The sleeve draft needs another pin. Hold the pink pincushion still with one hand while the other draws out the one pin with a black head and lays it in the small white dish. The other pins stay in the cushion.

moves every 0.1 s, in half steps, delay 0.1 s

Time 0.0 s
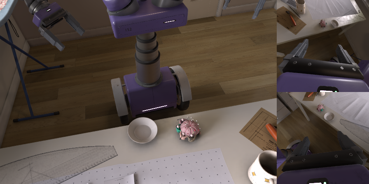C547 R436604411563567461450497413094e423520489 L581600430456565438412480542094e580519521

hold
R500504500 L500504500
R500512500e500512500 L500512500e500512500
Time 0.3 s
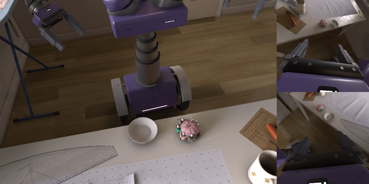C547 R436605411563567461450497413094e423520489 L581600430456565438412480542094e580519521

R500524500e500526502 L500524500e498526502
R500536500e500538502 L500536500e500538500
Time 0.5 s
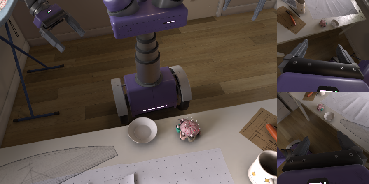C547 R436607411563567461450497413094e423523489 L581603430456565438412480542094e580521521

R500544500e500542498 L500544500e502542498
R500550500e499544494 L500550500e503544495
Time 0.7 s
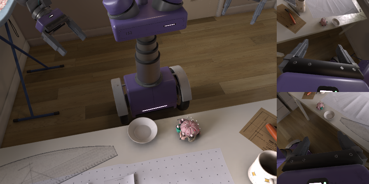C547 R436613411563567461450497413094e423528489 L581609430456565438412480542094e580526520

R500548500e499544496 L500548500e504542497
R500544500e500542498 L500544500e502542498
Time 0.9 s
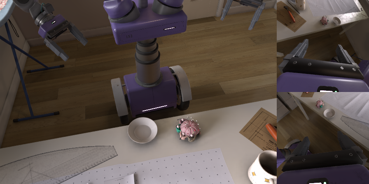C547 R436618411563567461450497413094e423533488 L581613430456565438412480542094e580531520

R500540500e500540500 L500540500e500540500
R500540500e500540500 L500540500e500540500
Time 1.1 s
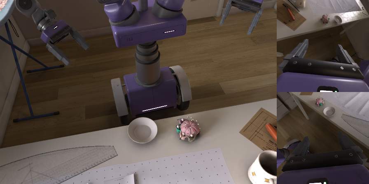C547 R436623411563567461450497413094e423537488 L581619430456565438412480542094e580535520

R500540500e500540500 L500540500e500540500
R500538500e500540502 L500538500e498540500
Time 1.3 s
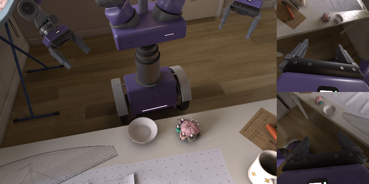C547 R436627411563567461450497413094e423542488 L581623430456565438412480542094e580540520

R500540500e500540502 L500540500e498540500
R500540500e500540500 L500540500e500540500
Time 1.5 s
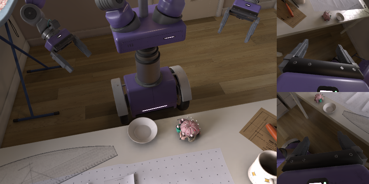C547 R436631411563567461450497413094e423546488 L581627430456565438412480542094e580545520

R500540500e500540500 L500540500e500540500
R500538500e500540502 L500538500e500540502
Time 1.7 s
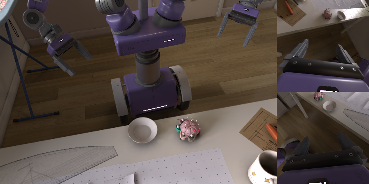C547 R436637411563567461450497413094e423551488 L581633430456565438412480542094e580549520

R500540500e500540500 L500540500e500540502
R500540500e500540500 L500540500e500540500
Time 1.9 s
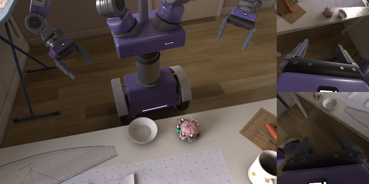C547 R436641411563567461450497413094e423555488 L581637430456565438412480542094e580554520

R500534500e501538504 L500534500e496538503
R500522500e503532507 L500522500e495532507
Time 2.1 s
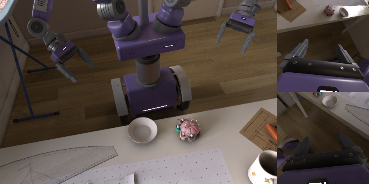C547 R436644411563567461450497413094e423560489 L581640430456565438412480542094e580558520

hold
hold
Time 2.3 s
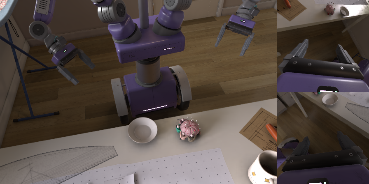C547 R436645411563567461450497413094e423562489 L581641430456565438412480542094e579560521

hold
hold
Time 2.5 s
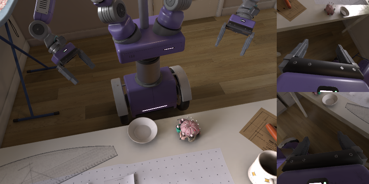C547 R436645411563567461450497413094e423561489 L581641430456565438412480542094e580560521

hold
R511498492504502499500 L496502489498504500500
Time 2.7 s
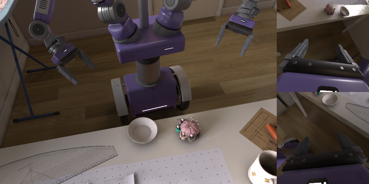C547 R436645411563567461450497413094e423561489 L581641430456565438412480542094e580560521

R526496479507504497460 L489502474498508498500
R548492462513508495460 L482504450496512499500
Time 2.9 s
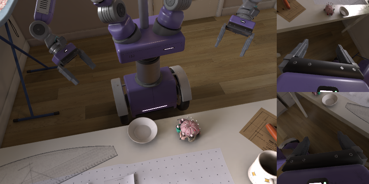C547 R440644408564567462448501415094e424562488 L580641426454564439413481546094e580561518

R566488449517510495460 L475506433493514497500
R576486441517510495500 L469508422493516497500
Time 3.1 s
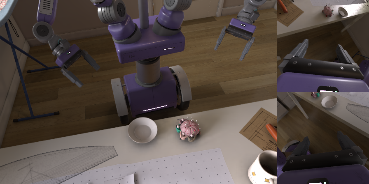C547 R446643403564568464446507416087e425562485 L578642420451563440415482550094e582563513

R580488438517510495460 L469508420493516497500
R582488440517512495460 L467510421493516497500
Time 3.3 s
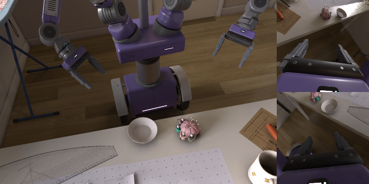C547 R457641394564570467442515420051e426564480 L573643409447562442419485557094e584566505

R582488440517512495460 L467510421491516498500
R582490440517510495469 L465512421492516500500
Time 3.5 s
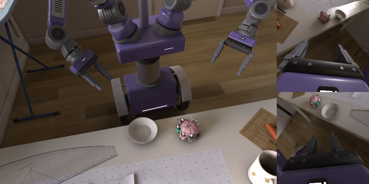C547 R466640388564571469439522424022e429565475 L569644400444561444423487563094e584570498

R582494440517510493500 L463514422494516499500
R584498439517512493500 L461516424493516497500
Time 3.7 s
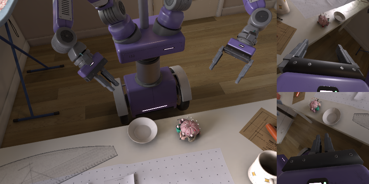C547 R473640383564571471438527427013e433568468 L566645393442560446426488567094e584575489

R584500441517512495500 L461516426493516497500
R585504443515512495500 L459520426493514497500
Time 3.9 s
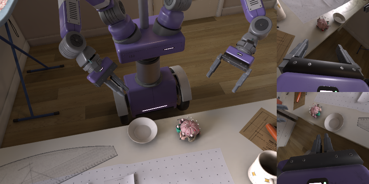C547 R485640374565572474435534433013e438571461 L560648383438560449432491573094e583581482

R585510445515512495500 L458524429491514498500
R586518447517510493500 L454526431491516498500
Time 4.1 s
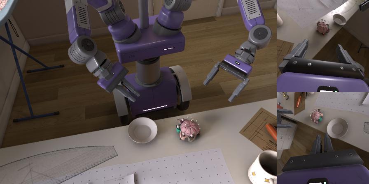C547 R492641370565572475433538437013e444575455 L557650377436559450435494576094e581587474

R584524451517510493500 L454528438493516497500
R576532459517512495500 L451530446494514499500
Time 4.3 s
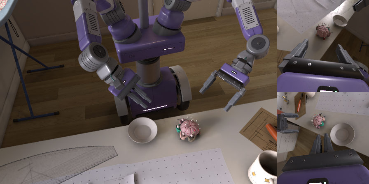C547 R504644363566572478431546443013e450581448 L550654368433558454441497581094e578594467

R561534470515510495500 L458530459494514499500
R544528484511508496500 L469522475494510499500
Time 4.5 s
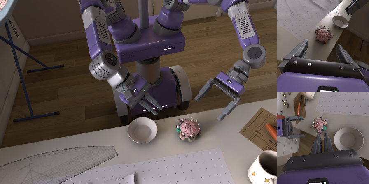C547 R509647361566572480430549448013e455587444 L546656365431558456445498583094e575602462

R525520491506506497500 L481514485496506499500
R509508496
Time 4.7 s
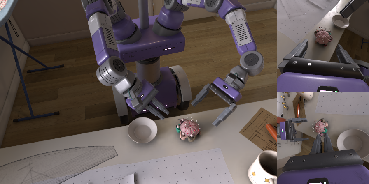C547 R512650360567572480430551451013e458589442 L544658363430557457447500585094e573604460

L498502498
R498500500500500500500
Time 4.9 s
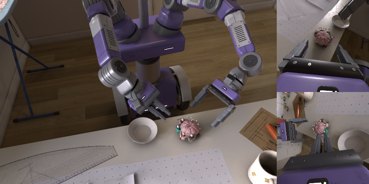C547 R512650359567572480430551451013e458590442 L544658363431557457447500585094e573605460

hold
hold
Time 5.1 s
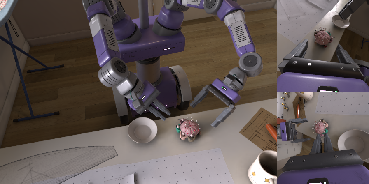C547 R512650359567572480430552451013e458590442 L544658363431557456447500585094e573605460

R500500500
L493504497
L482510489
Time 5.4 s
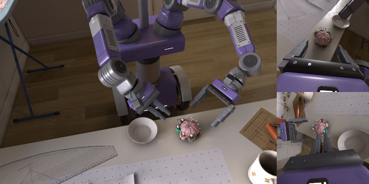C547 R512650359567572480430551451013e458590442 L543659363431557456447500585094e573605460

L470520481
L463530475
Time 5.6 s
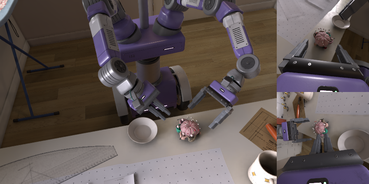C547 R512650359567572480430551451013e458590442 L540660361430557457447500585094e571607458

L463532477
L468526480
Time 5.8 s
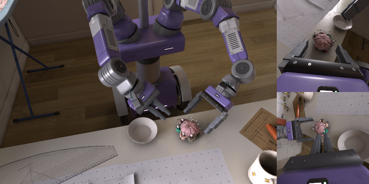C547 R512650359567572480430551451013e458590442 L536664358430557457447500585094e568612456

L477518484
L482516489
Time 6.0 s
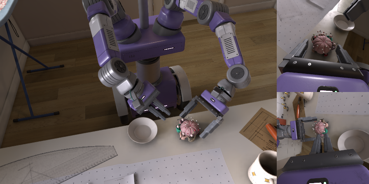C547 R512650359567572480430551451013e458590442 L533666356431557457447500585094e566615454

L484512491
L486512492
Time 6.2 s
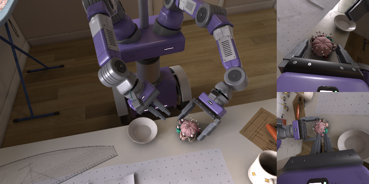C547 R512650359567572480430551451013e458590442 L531668356430557457447500585094e564617454

L491508494
L495508495
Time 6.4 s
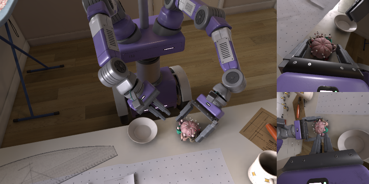C547 R512650359567572480430551451013e458590442 L530669355430557457447500585094e563618453

hold
L498502498
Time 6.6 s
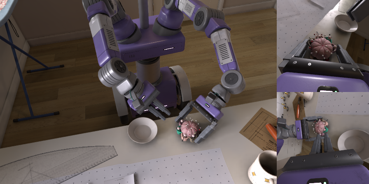C547 R512650359567572480430551451013e458590442 L529669354430557456447500585094e563619453

hold
hold
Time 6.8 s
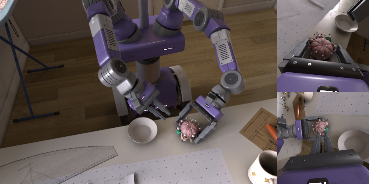C547 R512650359567572480430551451013e458590442 L529669354431557456447500585094e563619453

hold
hold
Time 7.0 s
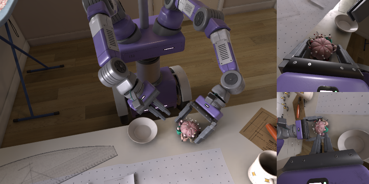C547 R512650359567572480430551451013e458590442 L529669354431557456447500585094e563619453

hold
R506504499500502500500 L500500500500500500486
R512510498500504500500
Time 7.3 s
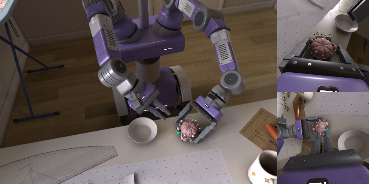C547 R513650359566572480429551451013e458590442 L529669354431557456447500585094e563619453

R522520496500506500500
R529526492500508500500
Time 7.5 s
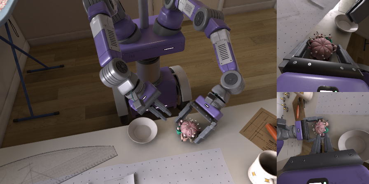C547 R514651359566572479429551452013e459590442 L529669354431557456447500585087e563619453

R531528494500510500500
R528524495500510500500
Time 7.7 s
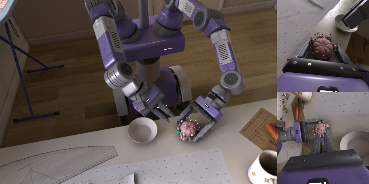C547 R517655358565572477427552455013e461591441 L529669354431557456447500585081e563619453

R520516496500506500500
R512512498500504500500
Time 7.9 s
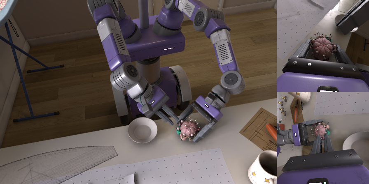C547 R521657358565572475426552457013e463592441 L529669354431557456447500585080e563619453

hold
hold
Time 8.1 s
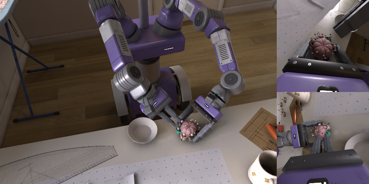C547 R521658357564572474425552458013e463592441 L529669354431557456447500585080e563619453

hold
hold
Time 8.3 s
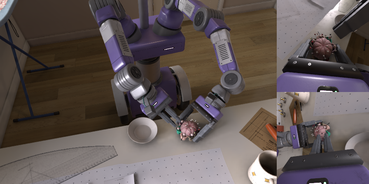C547 R521658357564572474425552458013e463592441 L529669354431557456447500585080e563619453

R506504499
R510508498
